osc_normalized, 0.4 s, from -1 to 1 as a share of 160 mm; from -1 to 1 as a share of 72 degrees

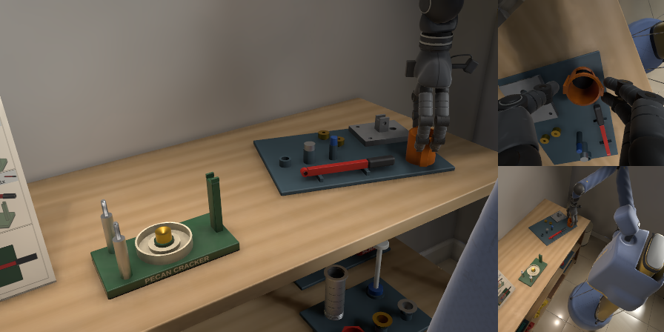R 566 -272 73, 0 0 -100, -82 57 0, 78, tips 0 -51 176, 15 49 178, -15 49 178. Camera -75 464 481, 79 -40 -46, -47 -88 -4

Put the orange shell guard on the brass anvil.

[-0.001, -0.002, 0.001, 0.000, 0.000, 0.000, 0.14, 0.000, 0.047, 0.003, 0.000, -0.033, 0.003, 0.000, -0.034, 0.004]
